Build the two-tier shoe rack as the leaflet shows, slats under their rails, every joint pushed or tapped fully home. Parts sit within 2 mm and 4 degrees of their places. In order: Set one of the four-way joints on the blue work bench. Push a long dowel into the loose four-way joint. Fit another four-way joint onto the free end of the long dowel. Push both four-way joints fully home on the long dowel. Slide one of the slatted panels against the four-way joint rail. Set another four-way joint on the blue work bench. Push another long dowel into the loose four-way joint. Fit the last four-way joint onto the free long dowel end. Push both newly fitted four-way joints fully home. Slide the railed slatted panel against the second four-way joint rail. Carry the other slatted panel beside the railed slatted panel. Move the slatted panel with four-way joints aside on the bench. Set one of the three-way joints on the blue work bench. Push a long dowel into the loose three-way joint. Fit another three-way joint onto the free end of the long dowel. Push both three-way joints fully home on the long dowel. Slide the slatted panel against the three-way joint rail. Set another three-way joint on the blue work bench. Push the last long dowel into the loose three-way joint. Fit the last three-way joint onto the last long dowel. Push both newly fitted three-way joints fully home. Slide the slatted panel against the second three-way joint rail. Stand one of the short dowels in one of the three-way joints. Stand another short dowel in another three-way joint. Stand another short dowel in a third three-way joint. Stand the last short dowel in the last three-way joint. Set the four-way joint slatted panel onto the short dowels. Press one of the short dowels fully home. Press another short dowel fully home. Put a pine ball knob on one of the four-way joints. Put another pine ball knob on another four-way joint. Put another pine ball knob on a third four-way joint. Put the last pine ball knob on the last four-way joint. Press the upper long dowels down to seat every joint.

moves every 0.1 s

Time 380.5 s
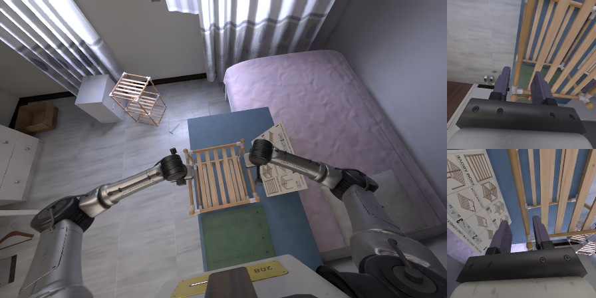C568 R534674300500600500401500484040e609632267 L455674287500600500599500516040e383621248

R500490499
hold
hold
L500500501
hold
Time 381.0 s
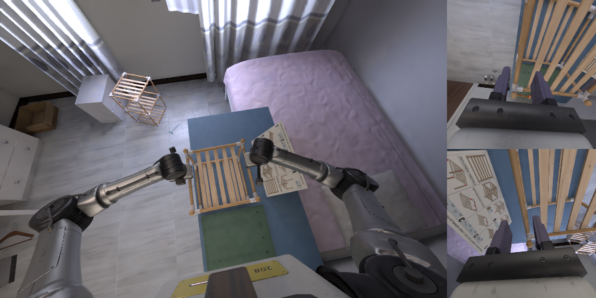C568 R534674300500600500401500484040e609632267 L455674287500600500599500516040e383620248

hold
R500517500500500500490 L500517500500500500490
R499534500 L500534500
R500542498 L500542498
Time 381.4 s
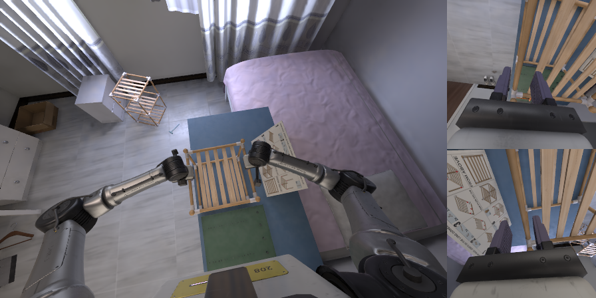C568 R534683300500600500401500484039e608633266 L455683287500600500599500516034e385623247

R500541500 L499541500
R500540500 L500540501
R500538500 L500539500
R500528500 L500528500
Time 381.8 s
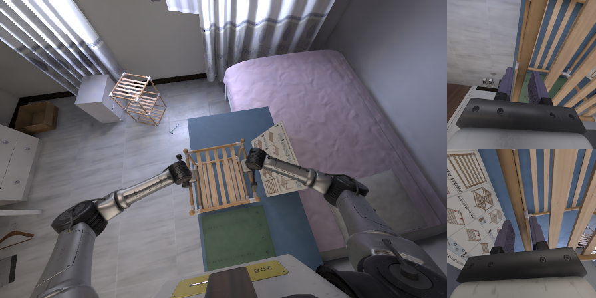C568 R534700300500600500401500484030e605637262 L455700287500600499599500516030e389629244

R500517500 L500516500e503504500
L500507500
hold
R500500500 L500500500
R500500500
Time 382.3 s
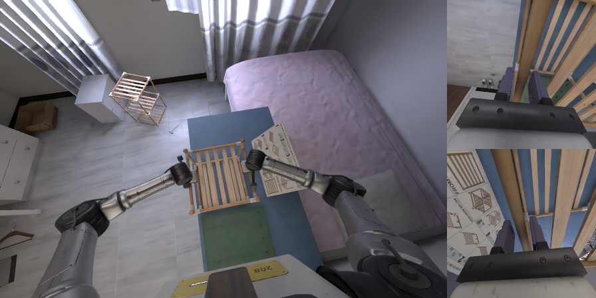C568 R534702300500600500401500484030e604638262 L455702287500600500599500516030e390630244

hold
hold
R500500500500500500470 L500499500500500500470
hold
hold
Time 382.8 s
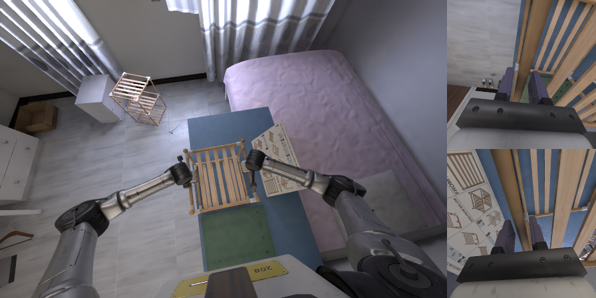C568 R534702300500600500401500484024e604638262 L455702287500600500599500516030e390630244

hold
hold
hold
hold
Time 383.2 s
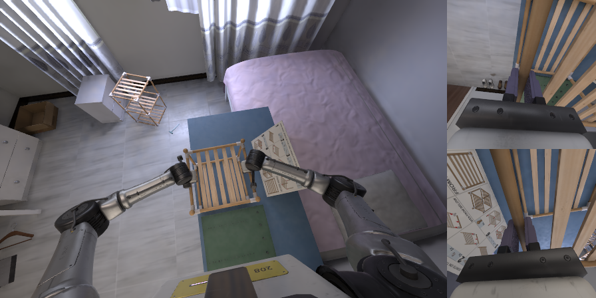C568 R534702300500600500401500484014e604638262 L455702287500600500599500516015e390630244

hold
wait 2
L502500501
L504500501
L505500501
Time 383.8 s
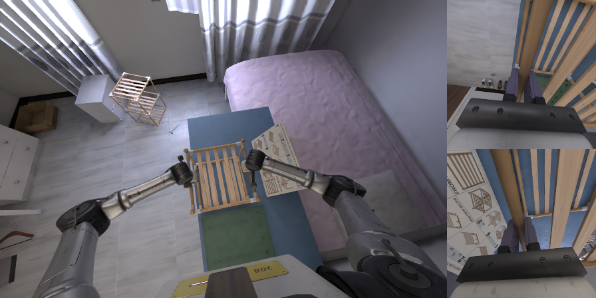C568 R534702300500600500401500484014e604638262 L456702287500600500599500516014e391630245

R500500501 L506500501
R500500500
R499500500500500500500
R497500499 L499500499
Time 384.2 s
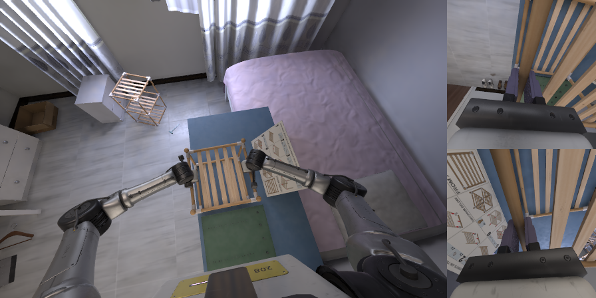C568 R535702300500600500401500484014e605638262 L456702287499600500599501516014e391631245

L495500498
hold
R501500500
hold
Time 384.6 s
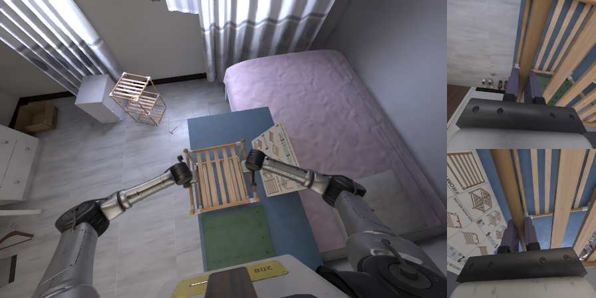C568 R534702300500600500401500484014e604638262 L455702287500600500599500516014e390630244

hold
L500500500
hold
hold
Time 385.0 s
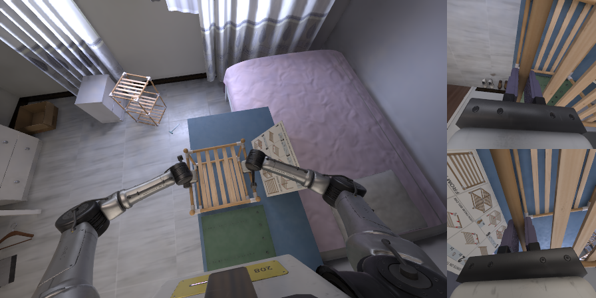C568 R534702300500600500401500484014e604638262 L455702287500600500599500516014e390630244

hold
hold
hold
R501500500
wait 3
R500500500500500500516 L500500500500500500516
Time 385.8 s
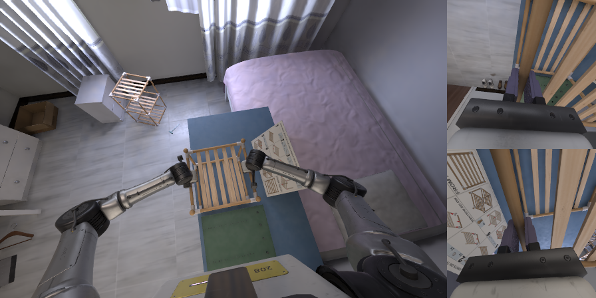C568 R534702300500600500401500484014e604638262 L455702287500600500599500516014e390630244

hold
hold
hold
hold
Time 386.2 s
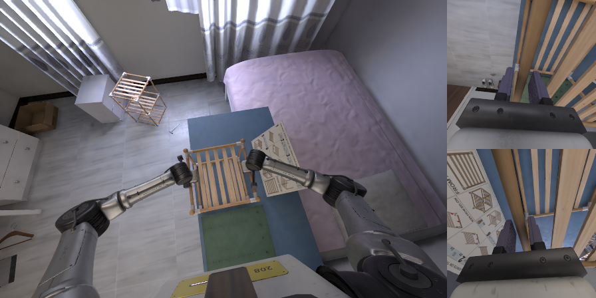C568 R534702300500600500401500484029e604638262 L455702287500600500599500516030e390630244

hold
hold
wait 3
R500486500 L500487500
R500472500500500500510 L500473500500500500510
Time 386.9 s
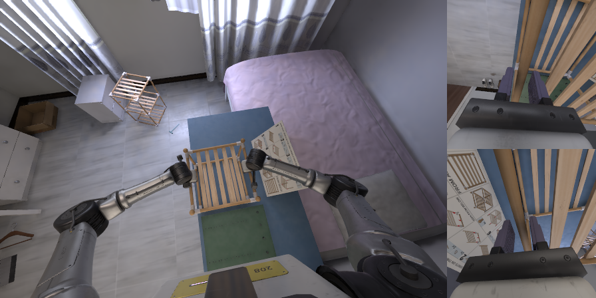C568 R534698300500600500401500484030e605638262 L455698287500600500599500516030e390630245

R500460502 L500460501
R500453500e507490507 L500453500e487482507
R500449500 L500449500e487480508
R500452500 L499452500500500500500e490482508
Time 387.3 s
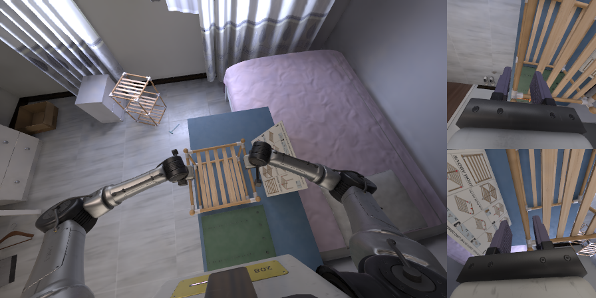C568 R535678300500600500401500484040e609633265 L455678287500600500599500516040e385623247

R500470499 L500471499
R500489499 L500490500
hold
L501500500
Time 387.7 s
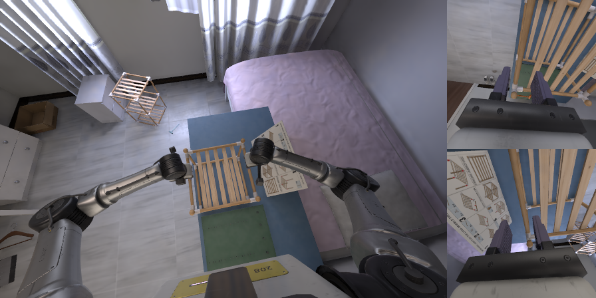C568 R535673300500600500401500484040e609631267 L455673287500600500599500516040e383620248

L500500500
hold
hold
R519500489500500500520 L486500483500500500520
R539500478 L472500465
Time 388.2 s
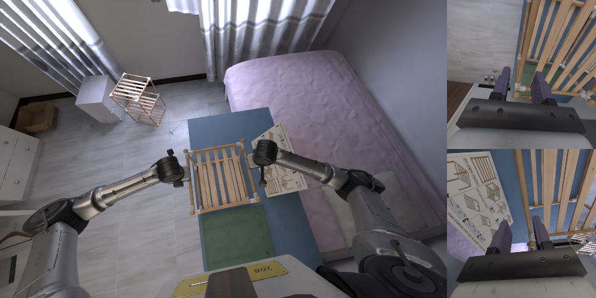C568 R540673297500600500401500484040e612630265 L451673282500600500599500516040e381620246

R548501470 L466501455
R543500474 L469501461
R526499485 L480500477
R509500494 L493500491
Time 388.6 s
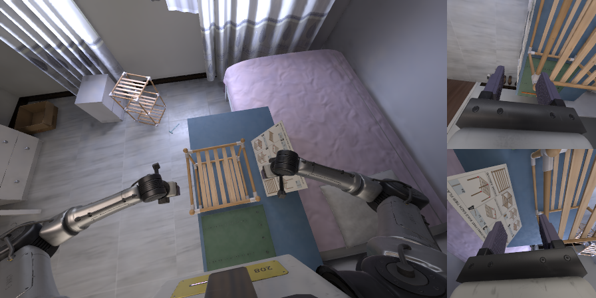C568 R554673288500600500401500484060e628621255 L440673269500600500599500516060e369614231

hold
hold
hold
hold
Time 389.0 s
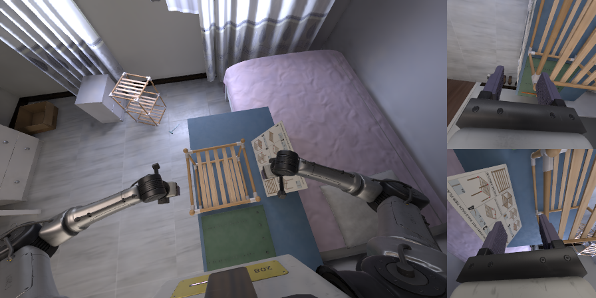C568 R554673288500600500401500484060e629621255 L440673269500600500599500516060e369614231

hold
hold
hold
hold
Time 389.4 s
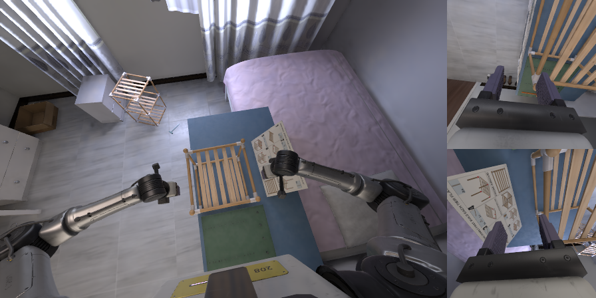C568 R554673288500600500401500484060e629621255 L440673269500600500599500516060e369614231

hold
hold
hold
hold
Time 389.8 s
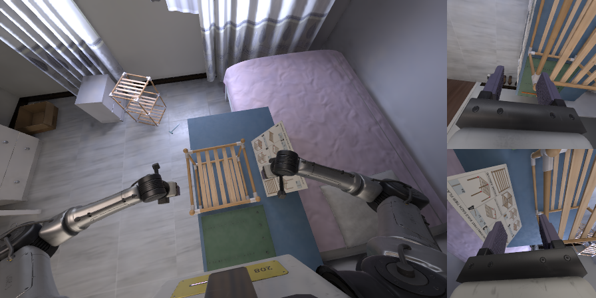C568 R554673288500600500401500484060e629621255 L440673269500600500599500516060e369614231

done
